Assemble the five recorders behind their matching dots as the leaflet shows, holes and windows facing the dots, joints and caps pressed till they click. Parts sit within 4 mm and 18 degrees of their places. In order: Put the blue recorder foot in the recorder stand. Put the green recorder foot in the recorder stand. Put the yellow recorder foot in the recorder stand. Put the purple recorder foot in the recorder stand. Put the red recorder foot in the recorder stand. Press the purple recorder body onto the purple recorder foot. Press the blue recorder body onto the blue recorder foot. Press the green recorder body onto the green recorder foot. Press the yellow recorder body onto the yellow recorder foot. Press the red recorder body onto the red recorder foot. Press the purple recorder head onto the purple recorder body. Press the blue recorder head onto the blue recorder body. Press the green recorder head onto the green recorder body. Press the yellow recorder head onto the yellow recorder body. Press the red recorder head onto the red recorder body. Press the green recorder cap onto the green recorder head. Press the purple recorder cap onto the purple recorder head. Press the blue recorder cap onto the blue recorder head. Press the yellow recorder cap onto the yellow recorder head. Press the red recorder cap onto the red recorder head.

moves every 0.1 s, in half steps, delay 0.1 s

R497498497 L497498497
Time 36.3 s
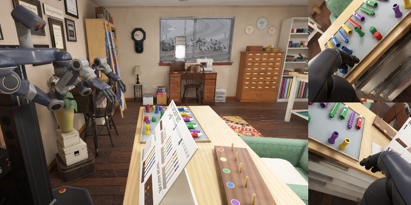C516 R433570498500600500598500480096t515488623i521606624m504606625r487607622l472604602e353573513 L432573580500600500402500520096t515512623i521394624m504394625r487393622l472396602e361576616

R497494497 L497494497
R499482499e500482500 L499482499e500484500
R497466500e499466499 L497466500e499468499
R496454498e500456500 L496452498e500456500
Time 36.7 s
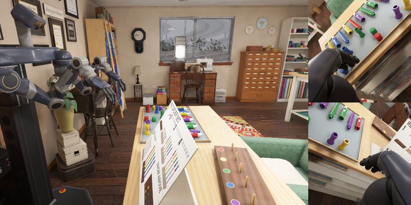C516 R433567498500600500598500480096t515488623i521606624m504606625r487607622l472604602e354571513 L433571580500600500402500521096t515512623i521394624m504394625r487393622l472396602e361574616

R496446498e504452502 L496444498e504450504
R499450499e504452502 L499448499e504452504
R499458499e501458501 L499458499e500458500
R497460497e500460500 L497460497e500460500
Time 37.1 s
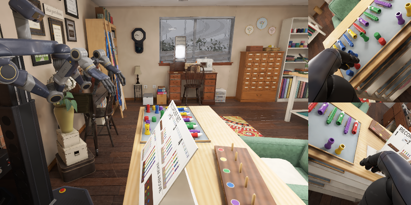C516 R433556498500600500598500480096t515488623i521606624m504606625r487607622l472604602e354561513 L432560580500600500402500520096t515512623i521394624m504394625r487393622l472396602e362564617

R496460498e500460500 L497460497e499462499
R496464498e497462500 L497462497e496466496
R497474497e494470497 L496474498e492474491
hold
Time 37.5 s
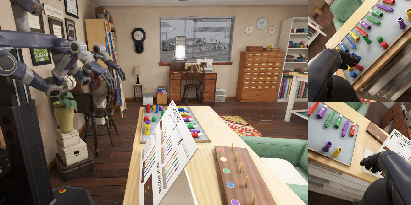C516 R433548498500600500598500480096t515488623i521606624m504606625r487607622l472604602e354552513 L432551580500600500402500521096t515512623i521394624m504394625r487393622l472396602e362555616

R499498499 L499496499
hold
L499498499
hold
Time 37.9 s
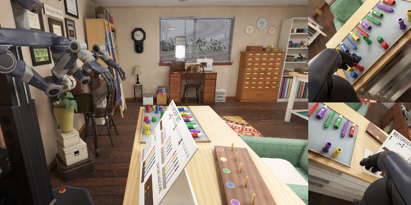C516 R433548498500600500598500480096t515488623i521606624m504606625r487607622l472604602e353550513 L433551580500600500402500521096t515512623i521394624m504394625r487393622l472396602e361554616

hold
Lr500502501
Li501500500m501500500r500525500l501510505
Li502500500m502500500r501555484l504540505
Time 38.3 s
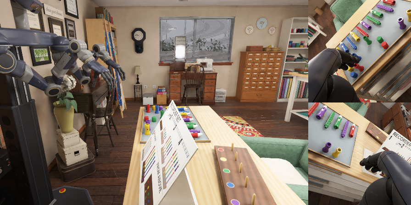C516 R433547498500600500598500480096t515488623i521606624m504606625r487607622l472604602e354550513 L432551580500600500402500520096t515512623i521394624m504394625r488395622l472396602e361554616

Li502500500r502558458l507562483
Lr502535448l506550456
Lr501511464l503521457
Ll500501478
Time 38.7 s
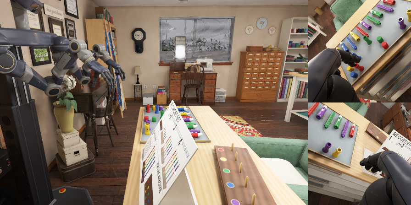C516 R433548498500600500598500480096t515488623i521606624m504606625r487607622l472604602e354550513 L432551580500600500402500520096t515512623i523394624m506394625r490460574l479463575e361554616

Lr500500496l500499495
Ll501500498
R499498499501500499500 Ll501500498
R503494497503500497500
R509490495504500496500e514500495 Ll500500498
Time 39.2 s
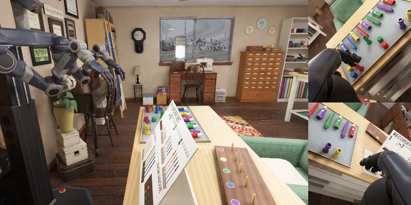C516 R433547498500600500598500480096t515488623i521606624m504606625r487607622l472604602e354550513 L432551580500600500402500520096t515512623i523394624m506394625r490460566l479461562e361554616

R513484493506500494500e521504491
R520480492510500493500e529500489
R526476489511500492500e533498488
R529472486512500489500e538498485
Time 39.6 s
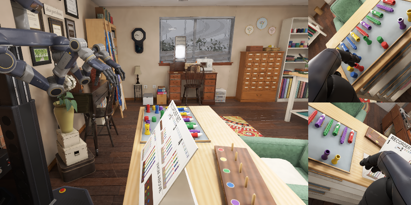C516 R437544497505600506598497479096t515488623i521606624m504606625r487607622l472604602e358550511 L432551580500600500402500520096t515512623i523394624m506394625r490460566l479461560e361554616

R531466487513500488500e544500480
R534460484514498486500e550500474
R536456477516498485500e552500470
R537452472516498482500e553500463
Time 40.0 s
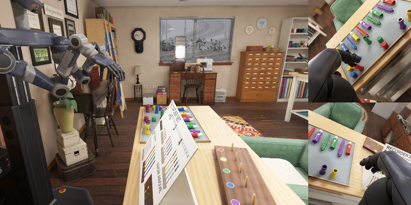C516 R446536494514598516597489480096t515488623i521606624m504606625r487607622l472604602e368550507 L432551580500600500402500520096t515512623i523394624m506394625r490460566l479461560e361554616

R536448471515496480500e556500457
R532446467513494482500e558500450
R530444462512494480500e558500442
R526444461510494479500e554498437
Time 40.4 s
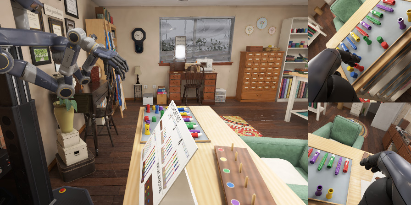C516 R454524488527593526596478481096t515488623i521606624m504606625r487607622l472604602e380549497 L432551580500600500402500520096t515512623i523394624m506394625r490460566l479461560e361554616

R521446458509492480500e552500428
R516448456507490482500e550500419
R511452454505488485500e546498415
R504458455503488486500e539498410
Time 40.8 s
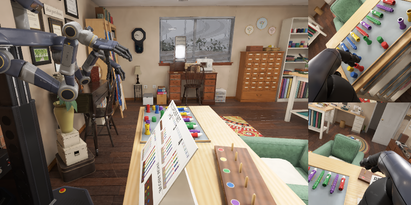C516 R460513480537587533593465486096t515488623i521606624m504606625r487607622l472604602e392549481 L432551580500600500402500520096t515512623i523394624m506394625r490460566l479461560e361554616

R497462453500488486500e530498404
R490466455497488489500e523496400
R485466459497488491500e518492397
R480466464495490491500e512486394
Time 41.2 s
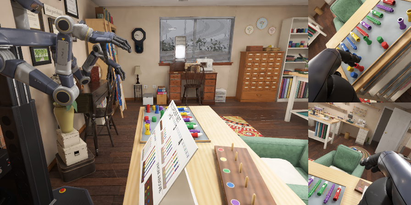C516 R460504470542584535590457495096t515488623i521606624m504606625r487607622l472604602e399548460 L432551580500600500402500520096t515512623i523394624m506394625r490460566l479461560e361554616

R472464471495492491500e505480393
R466466482492494491500e498472391
R465472492489498494500e491464389
R465486498486500500500e485458395
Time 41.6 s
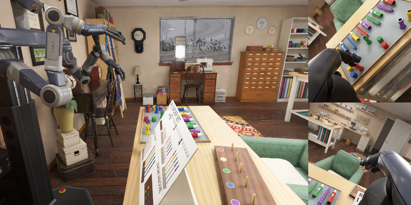C516 R454497465545583532587452502096t515488623i521606624m504606625r487607622l472604602e400544436 L432551580500600500402500520096t515512623i523394624m506394625r490460566l479461560e361554616

R466502499486502503500e477456400
R469520497486504508500e469456407
R472536491487506512500e464456416
R473548484488508517500e458456421
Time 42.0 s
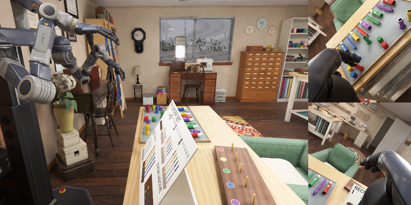C516 R447500464542588521590456505096t515488623i521606624m504606625r487607622l472604602e395534414 L432551580500600500402500520096t515512623i523394624m506394625r490460566l479461560e361554616

R474556478488510520500e453458425
R474562473488512522500e453458437
R472566468490514524500e453460445
R471566464492514524500e451464452
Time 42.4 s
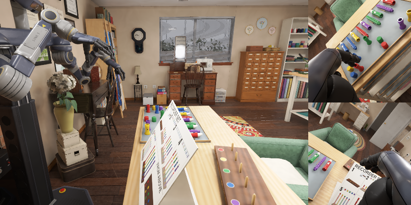C516 R442513459529595509596471501096t515488623i521606624m504606625r487607622l472604602e385524398 L432551580500600500402500520096t515512623i523394624m506394625r490460566l479461560e361554616

R470564463494514523500e451468458
R470558463494516523500e457470464
R470552463495516521500e462472472
R471546467498514518500e462478475
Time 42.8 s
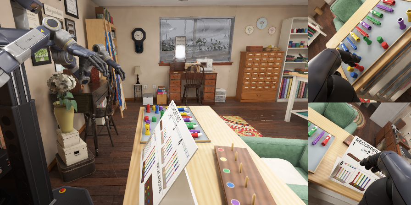C516 R435528451513599502599488490096t515488623i521606624m504606625r487607622l472604602e374517389 L432551580500600500402500520096t515512623i523394624m506394625r490460566l479461560e361554616

R475538471498512516500e469480482
R478528477498510513500e476482487
R482522481498508510500e483488491
R487514490497506506500e493492496
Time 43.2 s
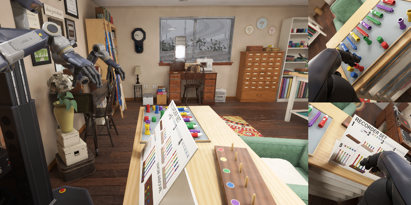C516 R429536445502600501598498481096t515488623i521606624m504606625r487607622l472604602e367513384 L432551580500600500402500520096t515512623i523394624m506394625r490460566l479461560e361554616

R493504496e497496497
R496500498500500500500e497496500
hold
hold
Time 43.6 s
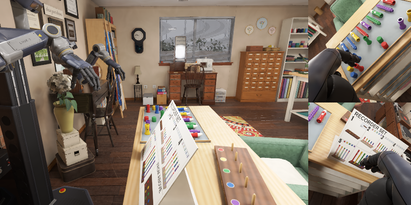C516 R428537444500600500598500479096t515488623i521606624m504606625r487607622l472604602e366511384 L432551580500600500402500520096t515512623i523394624m506394625r490460566l479461560e361554616

hold
hold
hold
R497498500
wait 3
R497498500r500499500
Ri501500500m501500500r500480501l501492504
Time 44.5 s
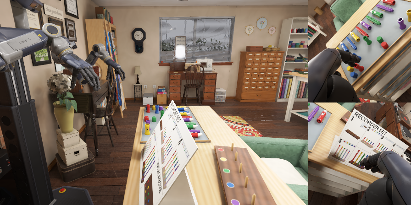C516 R428537444500600500598500479096t515488623i521606624m504606625r487607622l472604602e366511384 L432551580500600500402500520096t515512623i523394624m506394625r490460566l479461560e360554615

Ri502500500m502500500r501448487l503463506
Ri502500500r502439457l507439486
Rr502461448l506449460
Rr502488463l504476457
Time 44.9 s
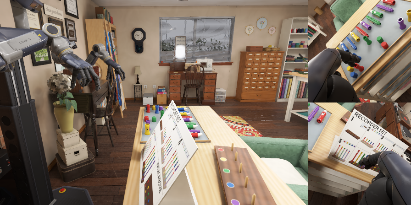C516 R428537444500600500598500479096t515488623i523605624m506606625r489544592l477550598e366511384 L432551580500600500402500520096t515512623i523394624m506394625r490460566l479461560e360554615

Rr501499489l500497473
Rr500500498l500501490
Rr500500498l500500496 L499498496t500496501i500507501m500504500
Rr500500496 L505492482500504500500t500488501i500515501m500512500
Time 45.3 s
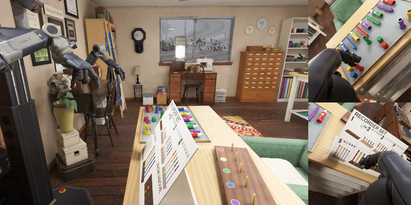C516 R428537444500600500598500479096t515488623i523606624m506606625r490540569l479539561e366511384 L432551580500600500402500520096t515512623i523395624m506394625r490460566l479461560e360554615

Rr500500498l500500499 L513486465500508500500i501514500m500512500
Rr500500499 L522478445500516500500t500487500i501511500m500512500
L530472430501522499500t500488500i500512500m500512500
L534468420501526499500t500487500i500506500m500512500e588456507
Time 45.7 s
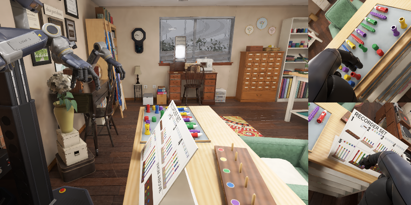C516 R428537444500600500598500479096t515488623i523606624m506606625r490540566l478539560e366511384 L436547570500600500404500529071t515497624i524413625m506409625r490460566l479461560e369550617

L536468416499528499500t500494500i500505500m500505500e589454498
L533470421499526499500t500496500m500505500
L525474431499522499500t500497500i500503500m500502500
L518480449499514499500t500487499i499507500m500507499r500500498l500499498
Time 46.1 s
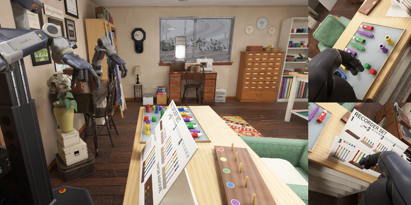C516 R428537444500600500598500479096t515488623i523606624m506606625r490540566l478539560e366512384 L444541553500600501412500548053t515488624i524420625m506419625r490460566l479461560e388541616

L512484466500508500500t500497500i500502500m500502500r500500499l500500499
L505492482t500502500i500498500m501500500r501500500
Lr500500501
L499498501499500499500i500498500m500499500r500500501
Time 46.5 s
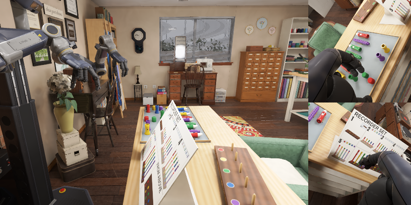C516 R428537444500600500598500479096t515488623i523606624m506606625r490540566l478539560e366511384 L447538546500600501415499553047t515484624i524422625m506421625r490460565l478461559e396536613

hold
hold
L497500500 B502499505
B506497514
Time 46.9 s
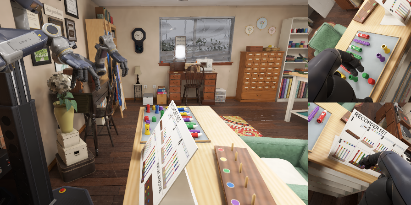C516 R428537444500600500598500480096t515488623i523606624m506606625r490540566l478539560e366512384 L447538546500600500415500553050t515485624i524421625m506421625r490460566l478461559e396537613

B511495524
B516494532
B520493541
B524491550
